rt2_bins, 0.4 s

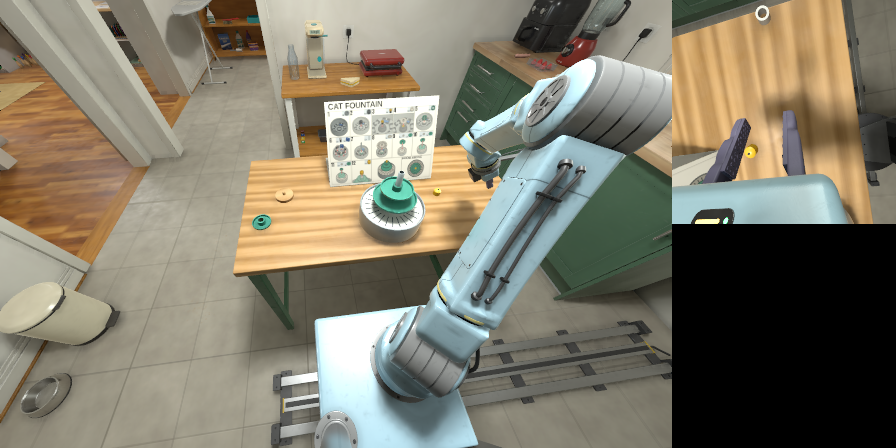R 478 -367 1005, 0 -57 -82, -100 0 0, 40. Base. Camera 14 176 1491, 60 -7 -80, -12 -99 0

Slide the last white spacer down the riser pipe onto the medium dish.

0 129 44 96 128 128 128 114 128 128 128
